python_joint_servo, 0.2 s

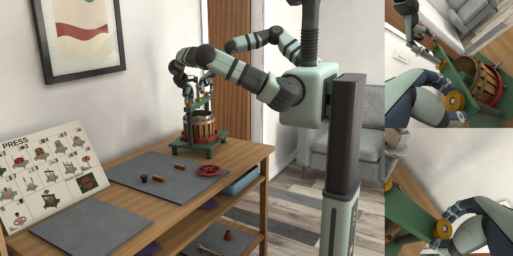R joints 131 15 47 82 48 -11 -23, 621 -116 275, -2 -1 -100, 100 5 -2, 37, tips 13 15 104, 20 64 105, 6 66 105, -8 35 48. L joints 125 30 54 80 34 -42 -89, 566 112 274, -1 0 -100, -32 95 1, 38, tips 12 -15 104, 20 -65 106, 4 -65 105, -8 -35 48. Torso joints 822. Base. Camera -401 1368 643, 58 -76 -30, -80 -59 -5
right.servo_j([2.291, 0.254, 0.824, 1.429, 0.841, -0.188, -0.401])
right.gripper.move(0.037)
right.move_thumb(0.013, 0.015, 0.104)
right.move_index(0.020, 0.064, 0.105)
right.move_middle(0.006, 0.066, 0.105)
right.move_ring(-0.008, 0.035, 0.048)
left.servo_j([2.188, 0.519, 0.939, 1.397, 0.592, -0.732, -1.554])
left.gripper.move(0.038)
left.move_thumb(0.012, -0.015, 0.104)
left.move_index(0.020, -0.065, 0.106)
left.move_middle(0.004, -0.065, 0.105)
left.move_ring(-0.008, -0.035, 0.048)
torso.move(0.822)
base.move(0.000, 0.000, 0.000)

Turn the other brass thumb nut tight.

right.servo_j([2.262, 0.370, 0.790, 1.390, 0.574, -0.380, -0.867])
right.gripper.move(0.044)
right.move_thumb(0.013, 0.012, 0.104)
right.move_index(0.019, 0.068, 0.105)
right.move_middle(0.006, 0.069, 0.105)
right.move_ring(-0.008, 0.034, 0.052)
left.servo_j([2.224, 0.576, 1.022, 1.607, 0.725, -0.327, -1.119])
left.gripper.move(0.044)
left.move_thumb(0.013, -0.012, 0.104)
left.move_index(0.020, -0.068, 0.106)
left.move_middle(0.005, -0.067, 0.105)
left.move_ring(-0.008, -0.034, 0.053)
